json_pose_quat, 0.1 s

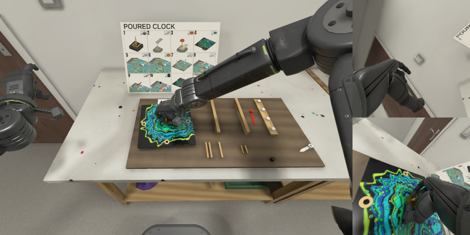R 488 41 42, -1 -1 -100, 52 86 -1, 11, tips 13 22 90, 15 55 91, 5 38 53, -8 35 48, -18 35 43. L 506 408 215, 77 27 -57, -54 -20 -82, 45, tips 13 0 102, 13 -79 103, 5 -37 62, -8 -34 55, -18 -33 51. Base. Head 0 50. Camera 130 3 499, 64 0 -77, 0 -100 0
{"right": {"position": [0.488, 0.041, 0.042], "rotation": [0.003, -0.269, -0.963, 0.006], "gripper": 0.011, "thumb": [0.013, 0.022, 0.090], "index": [0.015, 0.055, 0.091], "middle": [0.005, 0.038, 0.053], "ring": [-0.008, 0.035, 0.048], "little": [-0.018, 0.035, 0.043]}, "left": {"position": [0.506, 0.408, 0.215], "rotation": [0.377, -0.726, 0.509, -0.267], "gripper": 0.045, "thumb": [0.013, 0.000, 0.102], "index": [0.013, -0.079, 0.103], "middle": [0.005, -0.037, 0.062], "ring": [-0.008, -0.034, 0.055], "little": [-0.018, -0.033, 0.051]}, "base": [0.000, 0.000, 0.000], "head": [-0.001, 0.873]}

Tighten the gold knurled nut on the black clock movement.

{"right": {"position": [0.488, 0.040, 0.042], "rotation": [0.001, -0.390, -0.921, 0.005], "gripper": 0.000, "thumb": [0.015, 0.029, 0.088], "index": [0.016, 0.047, 0.088], "ring": [-0.009, 0.036, 0.047], "little": [-0.018, 0.034, 0.043]}, "left": {"position": [0.506, 0.406, 0.215], "rotation": [0.377, -0.725, 0.510, -0.267], "thumb": [0.013, -0.001, 0.102], "middle": [0.005, -0.036, 0.063], "ring": [-0.008, -0.034, 0.056], "little": [-0.018, -0.033, 0.050]}, "head": [0.000, 0.872]}
